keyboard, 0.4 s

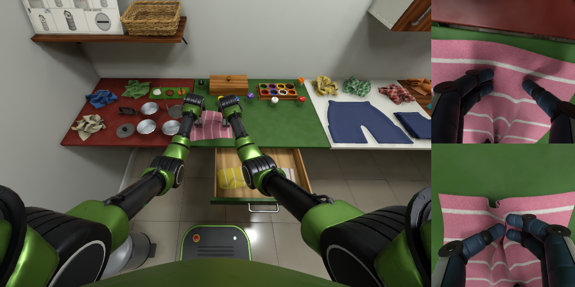R 59 751 620, 0 100 -1, 0 -1 -100, 0, tips 0 -6 138, 12 12 142, -12 10 142. L -98 747 626, 0 100 -1, -1 1 100, 39, tips 0 36 146, 12 -21 147, -12 -20 148. Base. Head 0 57. Camera 1565, 0 84 54, 100 0 0

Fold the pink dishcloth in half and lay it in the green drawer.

R> x1 thumb 0 5 -1 index 0 -5 -1 middle 0 -6 -1 L> x5 index 0 6 0
